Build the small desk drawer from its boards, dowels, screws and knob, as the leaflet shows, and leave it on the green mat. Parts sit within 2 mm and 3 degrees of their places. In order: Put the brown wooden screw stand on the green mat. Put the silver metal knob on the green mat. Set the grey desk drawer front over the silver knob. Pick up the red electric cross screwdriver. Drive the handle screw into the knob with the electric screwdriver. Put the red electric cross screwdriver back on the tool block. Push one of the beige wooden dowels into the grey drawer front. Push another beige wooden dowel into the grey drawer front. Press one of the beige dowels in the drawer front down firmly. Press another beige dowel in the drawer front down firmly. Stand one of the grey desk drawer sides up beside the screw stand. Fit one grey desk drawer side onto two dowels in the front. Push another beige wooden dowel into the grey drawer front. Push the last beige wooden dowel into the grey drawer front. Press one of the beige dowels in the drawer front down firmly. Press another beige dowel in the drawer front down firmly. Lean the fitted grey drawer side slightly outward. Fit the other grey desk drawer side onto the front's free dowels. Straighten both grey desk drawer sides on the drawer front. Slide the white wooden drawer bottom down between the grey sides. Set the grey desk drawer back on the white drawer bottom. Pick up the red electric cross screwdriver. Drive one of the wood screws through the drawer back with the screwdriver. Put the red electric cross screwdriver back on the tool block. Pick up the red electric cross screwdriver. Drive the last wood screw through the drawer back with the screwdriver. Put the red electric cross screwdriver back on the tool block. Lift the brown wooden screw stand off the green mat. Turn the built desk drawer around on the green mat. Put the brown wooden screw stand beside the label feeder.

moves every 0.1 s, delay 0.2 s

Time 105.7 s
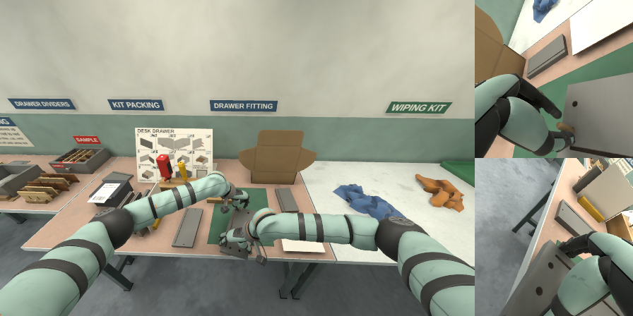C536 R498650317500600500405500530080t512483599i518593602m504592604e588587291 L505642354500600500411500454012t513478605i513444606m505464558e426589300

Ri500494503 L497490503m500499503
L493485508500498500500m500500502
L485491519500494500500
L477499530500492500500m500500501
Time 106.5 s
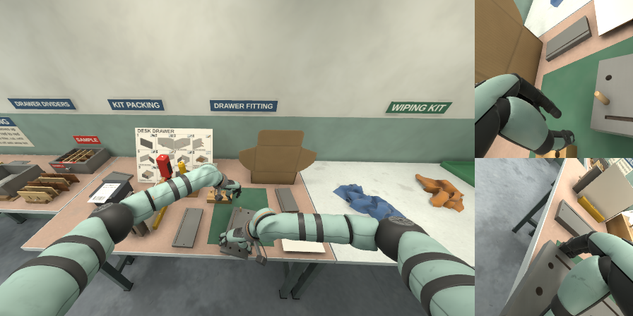C536 R498650317500600500405500530080t512483599i518594602m504592604e589587291 L496639367501600499416500445011t513477604i513444606m505463562e427586301

L480503526501492501500
L487501518501495501500
L493500508501497500500
hold
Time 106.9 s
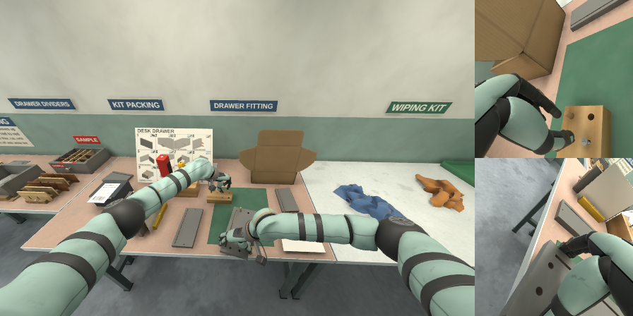C536 R498650317500600500405500530080t512483599i518594602m504592604e589587291 L485642381500600499424499435011t513477604i513444606m505463562e434584303

hold
hold
hold
hold
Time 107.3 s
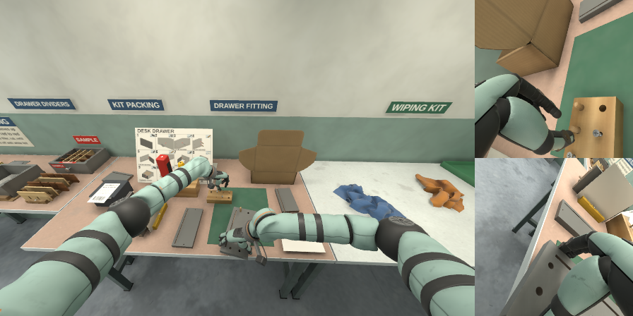C536 R498650317500600500405500530080t512483599i518594602m504592604e589587291 L483643383500600500426500433011t513477604i513444606m505463562e437583304

L501497497
hold
L500498497
hold
hold
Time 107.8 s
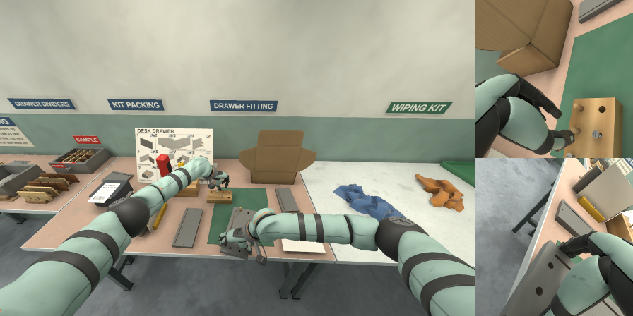C536 R498650317500600500405500530080t512483599i518594602m504592604e588587291 L484642383500600500426500433011t513477604i513444606m505463562e436583304

L499509498
L499517498
L500512498
hold
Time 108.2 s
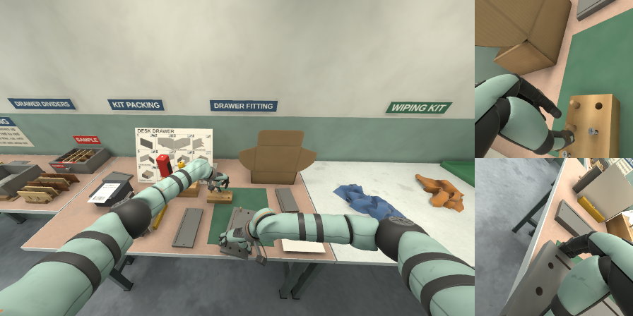C536 R498650317500600500405500530080t512483599i518594602m504592604e589587291 L483646383500600500426500433011t513477604i513444606m505463562e437584303

hold
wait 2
Lt500497500i500504500
L501498498t500495500i500506500
Lt500495500i500506500
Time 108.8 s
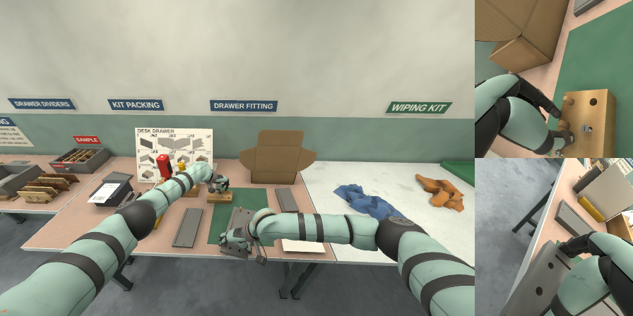C536 R498650317500600500405500530080t512483599i518594602m504592604e589587291 L483648383500600500426500433011t513477604i513444606m505463562e440585303

Lt500495500i501507500
Lt500495500i501507500
Lt500495500i501507499
Lt500499500i500504499
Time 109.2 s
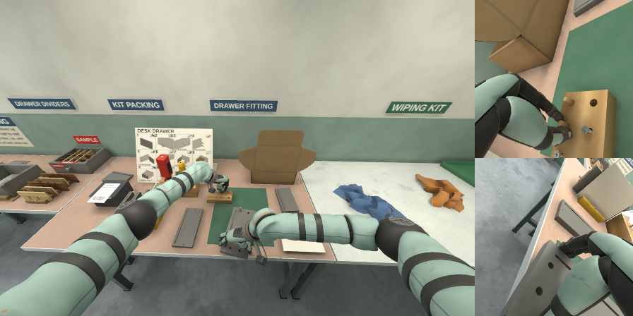C536 R498650317500600500405500530080t512483599i518594602m504592604e588587291 L484648383500600500426500433001t513471605i513451606m505463562e440585303

Lt501495498i501507497m500500499
Lt501491496i502510496m500500497
Li501509497
L500496497t501490497m500500497
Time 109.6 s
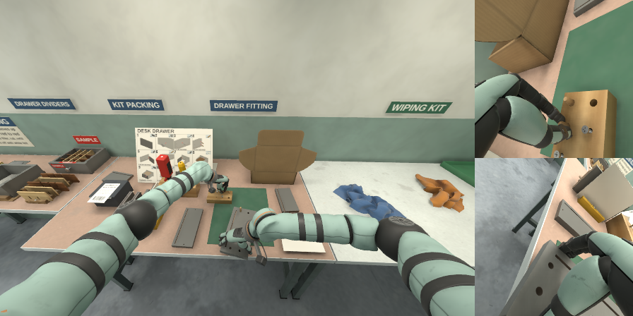C536 R498650317500600500405500530080t512483599i518594602m504592604e588587291 L484648383500600500426500433000t513471605i514455606m505463562e440585303

L501487496500501500500m500500497
L504477494500503500500t501491498i502509497
L512470485500507500500
L520467475500510500500m500500497
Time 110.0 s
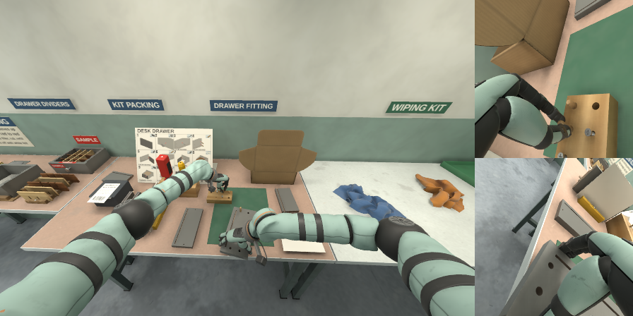C536 R498650317500600500405500530080t512483599i518594602m504592604e588587291 L484645383500600500425500434000t513470604i513454606m505463558e438585303

L524469470500512500500e484491501
L527473468500514501500e492491502
Rt500505502m500496500 L530482467500516500500m500500498e499497502
L532493465499517500500
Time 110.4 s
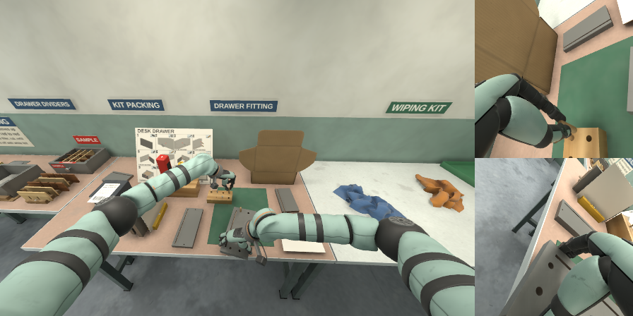C536 R498650317500600500405500530080t512483599i518594602m504592604e589587291 L493632373499600501416500446000t513470605i514454606m505463555e429582303

L532505465499517500500
L529512467500515500500
L524512472500512500500
L517509480500509500500
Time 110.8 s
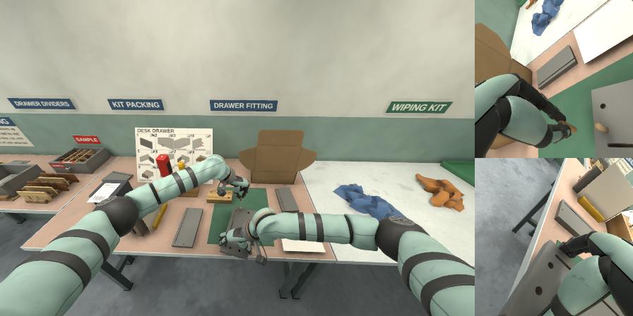C536 R498650317500600500405500530080t513483600i518594602m504592604e588587291 L506631358499600501405499469000t513470605i515454606m505463553e430582303

L509504489
L502500496
hold
hold
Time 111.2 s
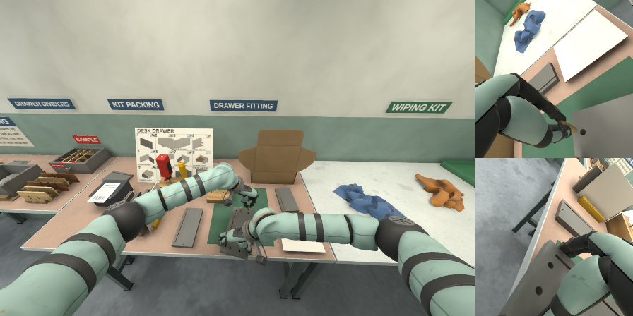C536 R498650317500600500405500530080t513483600i518594602m504592604e588587291 L512635351498600501402499479000t513470605i515454606m505463553e433586302

hold
L500498499500501500500t502492497m500499499
L500501499
L501507499500500500500
L501509499
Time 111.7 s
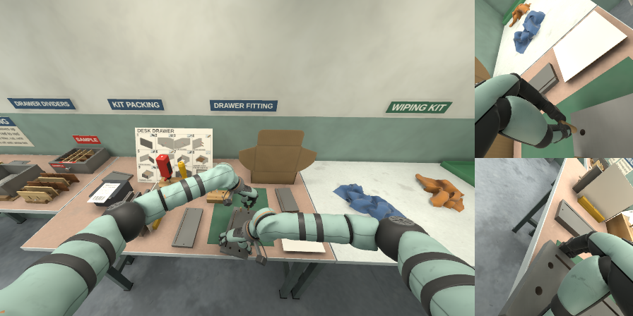C536 R498650317500600500405500530080t513483600i518594602m504592604e588587291 L512635351499600501402499480000t513470604i515454606m505463553e433586302

Rt498505501i500493502 L500507499
L499504499
L500502499
hold
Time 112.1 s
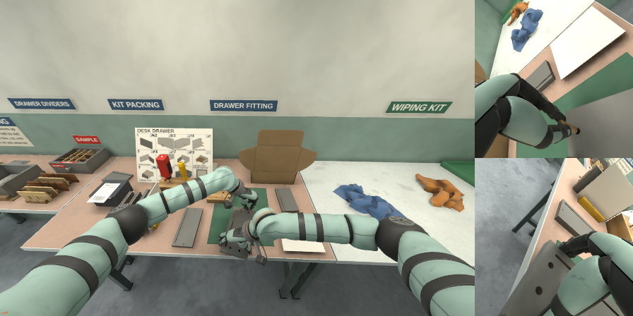C536 R498650317500600500405500530080t513483600i518594602m504592604e588587291 L513639351499600501402499479000t513470604i515454606m505462553e435587302

hold
hold
hold
hold
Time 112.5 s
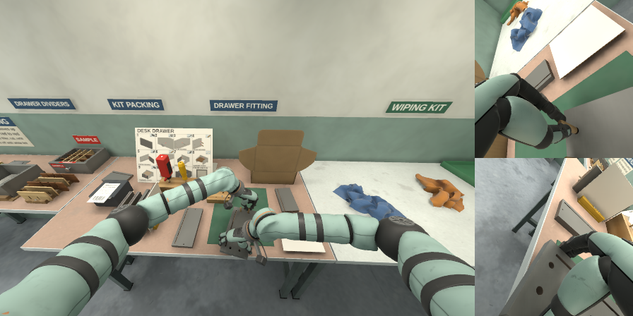C536 R498650317500600500405500530080t512483599i518593602m504593604e588587291 L513640351499600501402499479000t513470604i515454606m505462553e435588301

L499499499
hold
hold
hold
